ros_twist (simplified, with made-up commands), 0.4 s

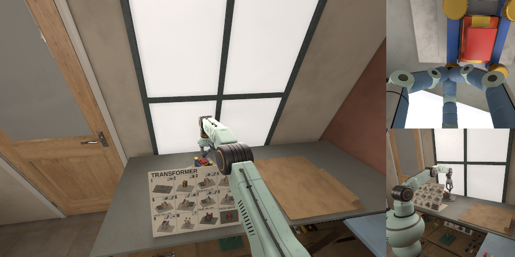R 698 36 115, 0 -1 -100, 9 100 -1, 0, tips 0 -11 143, 7 1 142, -6 2 142. Base. Camera 55 198 734, 84 -11 -53, -13 -99 0

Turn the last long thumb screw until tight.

twist: {linear: {x: 0.001, y: 0.001, z: -0.001}, angular: {x: 0.01, y: -0.01, z: -2.05}}
gripper: {position: 0.002}
thumb: {thumb_x: 0.000, thumb_y: -0.006, thumb_z: 0.003}
index: {index_x: 0.006, index_y: 0.003, index_z: 0.002}
middle: {middle_x: -0.006, middle_y: 0.003, middle_z: 0.003}
cmd_vel: {linear: {x: 0.000, y: 0.000}, angular: {z: 0.000}}
